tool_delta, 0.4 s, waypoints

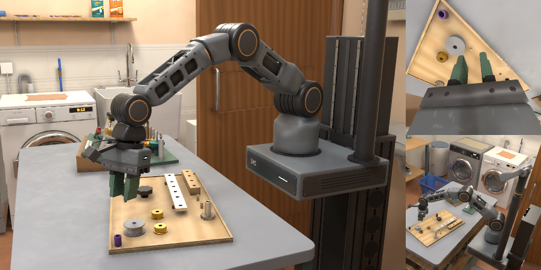R -179 351 879, -11 98 -13, -90 -4 43, 27. Base. Camera 439, 0 24 97, 100 0 0

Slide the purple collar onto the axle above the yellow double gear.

R586458541500504526500 B500500500
